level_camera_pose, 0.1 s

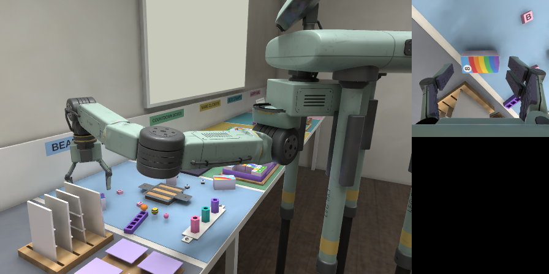R -357 382 805, 0 100 0, 93 0 37, 94. Base. Camera 460, 0 26 97, 100 -1 0
R411596451500600500593500537094 B500500500

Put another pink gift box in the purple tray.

R411600451500600500592500538094
